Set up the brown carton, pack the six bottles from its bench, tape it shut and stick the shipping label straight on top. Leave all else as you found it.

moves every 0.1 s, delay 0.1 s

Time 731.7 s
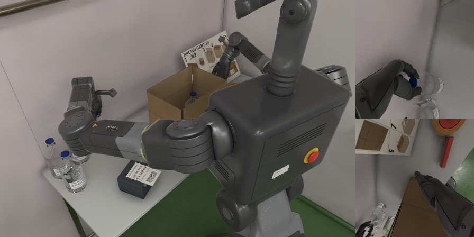C540 R530680539414529458526596513028t555604574i526641601m504654602r482645597l460623585e602650487 L410692488486598489503489401024t515473624i524434625m506435626r490460566l478461559e433631394

Ri500499500 Lt502481494r500500497l501500497
Ri501503496 Li499508498r500500497
Lt502481495i498509498m500512496r500500497l500500498
Lt502480494r500500497l500500498
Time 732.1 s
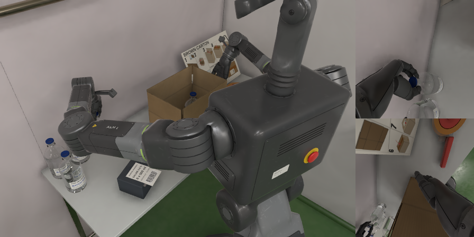C540 R530680539414529458526596513028t555604574i526640602m504654602r482645597l460623585e602650487 L410693488486598489502489401022t515472624i524435625m506435625r490460562l479461556e433632394

Ri500503496
Ri500499500 L501498499t502476492i498511496m500514494r500499497l500499498
Ri500503496 L501494499t503474491i498512496m499515494l500499498
L501487499500501500500t503473490l500499498
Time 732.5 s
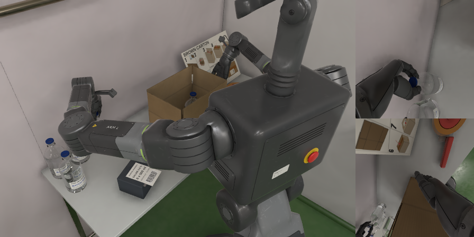C540 R530680539414529458526596513027t555604574i526639602m504654602r482645597l460623585e602650487 L410693488486598489502489401021t515472624i523435625m506436626r490459558l479460553e433631394

L501471500500505500500r499499498l500499498
L502454500501509500500i499513496e495479500
Ri500499500 L507438501501513501500
Ri500503496 L513431500500515501500t500474491m501515493r500498499
